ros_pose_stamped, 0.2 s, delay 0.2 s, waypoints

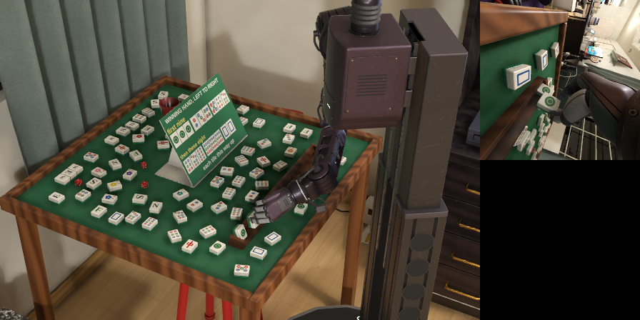R 281 -38 77, 69 -48 -54, 57 82 0, 14, tips 13 20 104, 13 55 105, 6 38 53, -9 35 47, -18 35 43. Base. Camera 476 1558 1367, -8 -82 -57, -100 10 0
pose: {position: {x: 0.2812, y: -0.0381, z: 0.0768}, orientation: {x: 0.263, y: 0.838, z: -0.144, w: 0.455}}
gripper: {position: 0.0140}
thumb: {thumb_x: 0.0131, thumb_y: 0.0199, thumb_z: 0.1044}
index: {index_x: 0.0129, index_y: 0.0549, index_z: 0.1050}
middle: {middle_x: 0.0058, middle_y: 0.0381, middle_z: 0.0526}
ring: {ring_x: -0.0089, ring_y: 0.0353, ring_z: 0.0471}
little: {little_x: -0.0185, little_y: 0.0353, little_z: 0.0426}
base: {forward: 0.0000, left: 0.0000, turn_left: 0.000}

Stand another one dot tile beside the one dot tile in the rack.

pose: {position: {x: 0.2878, y: -0.0387, z: 0.0613}, orientation: {x: 0.264, y: 0.838, z: -0.144, w: 0.455}}
gripper: {position: 0.0002}
thumb: {thumb_x: 0.0148, thumb_y: 0.0387, thumb_z: 0.0993}
index: {index_x: 0.0154, index_y: 0.0387, index_z: 0.0993}
middle: {middle_x: 0.0058, middle_y: 0.0376, middle_z: 0.0529}
ring: {ring_x: -0.0081, ring_y: 0.0341, ring_z: 0.0484}
little: {little_x: -0.0179, little_y: 0.0344, little_z: 0.0433}
base: {forward: -0.0006, left: -0.0001, turn_left: 0.000}
